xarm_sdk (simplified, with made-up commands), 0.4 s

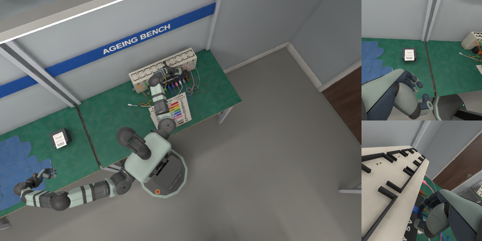R 358 -700 924, 14 -14 -98, -62 -79 2, 0, tips 12 31 90, 16 44 92, 5 37 53, -8 36 47. L 446 417 1152, -54 -59 -60, -81 18 56, 10, tips 14 -24 90, 14 -55 91, 6 -37 63, -8 -34 55. Base. Camera -192 38 2523, 16 -25 -95, -79 -61 2
right.set_servo_cartesian([358.2, -699.7, 924.0, 178.5, -11.3, -37.8])
right.set_gripper_position(0)
right.move_thumb(11.7, 31.3, 90.5)
right.move_index(16.4, 43.7, 92.0)
right.move_middle(5.5, 37.4, 53.3)
right.move_ring(-8.2, 35.7, 47.1)
left.set_servo_cartesian([445.5, 417.4, 1152.5, 136.9, -35.3, -74.4])
left.set_gripper_position(101)
left.move_thumb(14.0, -23.9, 90.5)
left.move_index(14.5, -55.2, 91.3)
left.move_middle(5.6, -36.9, 62.5)
left.move_ring(-8.2, -33.7, 55.5)
base.move(0.0, 0.0, 0.0)

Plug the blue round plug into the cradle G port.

right.set_servo_cartesian([354.8, -697.5, 923.2, 178.6, -11.8, -37.4])
right.set_gripper_position(2)
right.move_thumb(15.7, 41.4, 85.4)
right.move_index(18.4, 32.7, 85.0)
right.move_middle(5.5, 37.4, 52.3)
right.move_ring(-8.1, 34.9, 47.7)
left.set_servo_cartesian([448.3, 416.5, 1151.7, 136.7, -35.4, -74.3])
left.move_index(14.4, -55.1, 91.3)
left.move_middle(5.6, -36.8, 62.1)
left.move_ring(-8.2, -33.6, 55.6)
base.move(0.4, -0.2, 0.1)
